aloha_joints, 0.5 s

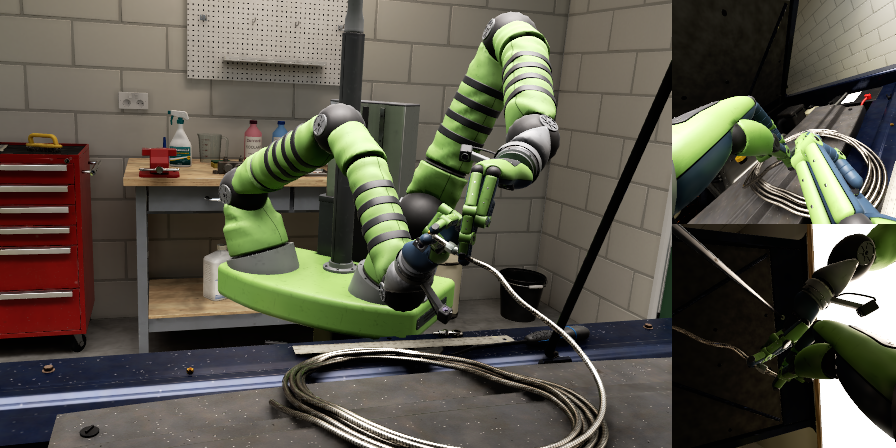R joints -73 76 -20 80 26 -91 -58, 538 431 175, 95 15 28, -32 51 80, 0, tips 16 36 146, 16 53 144, 7 36 78. L joints 15 -11 -16 124 -86 -22 60, 545 482 166, 54 -8 -84, -84 -9 -54, 0, tips 14 -32 146, 14 -50 144, 6 -36 66. Torso joints 438. Camera 1301 707 368, -86 -47 -22, -49 87 5
[0.261, -0.186, -0.284, 2.159, -1.503, -0.381, 1.043, 0.00, 0.014, -0.032, 0.146, 0.014, -0.050, 0.144, 0.006, -0.036, 0.066, -1.276, 1.331, -0.354, 1.399, 0.455, -1.595, -1.017, 0.00, 0.016, 0.036, 0.146, 0.016, 0.053, 0.144, 0.007, 0.036, 0.078, 0.438]

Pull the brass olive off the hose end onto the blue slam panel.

[0.261, -0.187, -0.283, 2.158, -1.508, -0.379, 1.049, 0.00, 0.016, -0.047, 0.145, 0.017, -0.036, 0.138, 0.007, -0.037, 0.065, -1.274, 1.334, -0.355, 1.399, 0.453, -1.597, -1.015, 0.00, 0.017, 0.069, 0.140, 0.020, 0.021, 0.127, 0.007, 0.036, 0.074, 0.438]
